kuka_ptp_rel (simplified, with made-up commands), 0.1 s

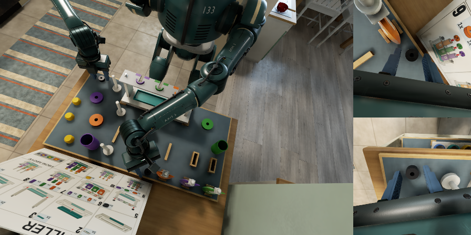R joints 108 74 -116 128 -92 81 -142, 344 -302 790, 0 0 -100, -25 97 0, 44. L joints 89 -12 -104 28 75 -80 -94, 658 31 793, 32 30 -90, 67 -74 0, 44. Torso joints 251. Base. Camera 702 63 1416, -41 2 -91, -28 95 14

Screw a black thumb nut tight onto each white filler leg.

R: PTP_REL {A1 -0.26, A2 -0.11, A3 -0.13, A4 -0.05, A5 -0.25, A6 -0.24, A7 0.10}
R: GRIP(3.8)
L: PTP_REL {A1 -0.17, A2 -0.07, A3 -0.02, A4 -0.13, A5 -0.08, A6 0.09, A7 0.03}
L: GRIP(4.2)
